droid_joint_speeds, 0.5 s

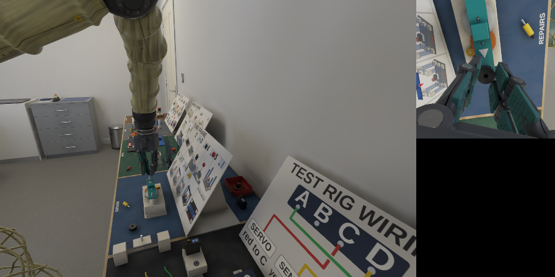R joints 118 31 42 118 -80 -51 -152, 626 -117 121, -1 -1 -100, -71 70 0, 22. Torso joints 709. Camera 357 -850 520, 58 74 -34, 79 -61 1

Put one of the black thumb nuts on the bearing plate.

[-0.04, -0.01, -0.03, -0.01, -0.05, 0.04, 0.03, 0.88, 0.000]
